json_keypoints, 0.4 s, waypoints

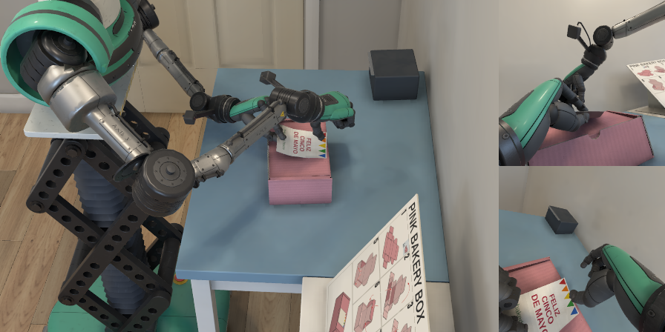R 515 0 971, 10 23 -97, 74 63 23, 32, tips 15 14 124, 15 79 125, 7 43 75, -10 40 66, -21 39 60. L 402 -17 957, 69 -59 -41, -53 -4 -85, 0, tips 14 -38 124, 17 -49 125, 7 -44 66, -10 -42 59, -21 -40 54. Base. Camera 493 -1341 2080, -9 73 -67, 100 8 -5
{"right": {"points": [503.6, -27.9, 1087.0, 496.0, -16.3, 965.0, 534.9, 16.4, 976.8], "thumb": [15.1, 14.3, 124.4], "index": [15.1, 79.5, 124.9], "middle": [6.6, 43.4, 74.7], "ring": [-9.6, 39.8, 65.6], "little": [-21.3, 39.0, 59.7]}, "left": {"points": [318.4, 54.2, 1006.2, 396.4, -17.4, 949.0, 407.1, -16.5, 965.9], "thumb": [14.4, -37.9, 123.9], "index": [16.9, -49.5, 125.0], "middle": [6.6, -44.0, 66.4], "ring": [-9.8, -42.1, 58.8], "little": [-21.3, -40.2, 53.9]}, "base": [0.0, 0.0, 0.000]}

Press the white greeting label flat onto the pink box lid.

{"right": {"points": [501.6, -24.3, 1067.8, 494.6, -12.6, 945.8, 533.2, 19.9, 957.7], "thumb": [14.8, 14.3, 124.4], "index": [15.2, 79.6, 124.9], "middle": [6.6, 43.4, 74.8], "little": [-20.8, 39.1, 58.9]}, "left": {"points": [318.7, 54.0, 1006.2, 396.7, -17.6, 948.9, 407.3, -16.7, 965.8], "thumb": [15.7, -42.5, 122.7], "index": [17.8, -44.9, 123.8], "middle": [6.6, -43.8, 65.9], "ring": [-9.9, -42.1, 58.6], "little": [-21.0, -40.2, 54.2]}, "base": [-0.1, 0.0, 0.000]}
